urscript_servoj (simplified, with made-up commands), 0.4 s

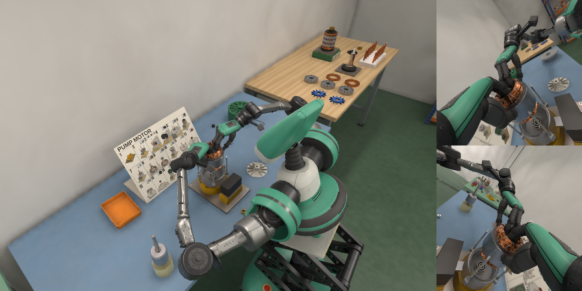R joints 110 54 -65 128 -89 49 -163, 452 20 228, 19 38 -90, 39 81 43, 20, tips 17 29 124, 26 65 125, 10 64 125, -10 43 56, -22 42 51. L joints 122 75 -81 121 136 -52 -33, 460 103 228, 10 -42 -90, -24 87 -43, 21, tips 15 -28 124, 24 -63 125, 6 -64 125, -10 -42 56, -22 -41 51. Torso joints 109. Base. Camera -95 751 1056, 45 -59 -66, -81 -59 -3
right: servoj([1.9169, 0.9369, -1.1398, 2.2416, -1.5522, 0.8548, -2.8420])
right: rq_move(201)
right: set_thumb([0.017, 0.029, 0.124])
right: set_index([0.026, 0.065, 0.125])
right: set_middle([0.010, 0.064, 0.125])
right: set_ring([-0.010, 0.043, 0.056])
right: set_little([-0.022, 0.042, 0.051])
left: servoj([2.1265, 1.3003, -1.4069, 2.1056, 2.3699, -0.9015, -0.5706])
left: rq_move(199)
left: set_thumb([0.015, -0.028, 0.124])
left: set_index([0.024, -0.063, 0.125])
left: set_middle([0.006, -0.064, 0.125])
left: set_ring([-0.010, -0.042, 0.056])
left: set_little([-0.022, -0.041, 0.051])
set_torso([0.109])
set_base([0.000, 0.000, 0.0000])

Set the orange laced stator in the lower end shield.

right: servoj([1.8198, 0.9938, -1.2143, 2.3198, -1.6804, 0.7455, -2.8369])
right: rq_move(239)
right: set_thumb([0.020, 0.069, 0.104])
right: set_index([0.022, 0.046, 0.118])
right: set_middle([0.005, 0.044, 0.113])
right: set_ring([-0.010, 0.044, 0.056])
right: set_little([-0.021, 0.042, 0.051])
left: servoj([2.0279, 1.3584, -1.4627, 2.1744, 2.3517, -0.8005, -0.6829])
left: rq_move(238)
left: set_thumb([0.020, -0.069, 0.105])
left: set_index([0.020, -0.043, 0.116])
left: set_middle([0.006, -0.045, 0.115])
left: set_little([-0.021, -0.041, 0.052])
set_base([0.000, 0.000, 0.0002])
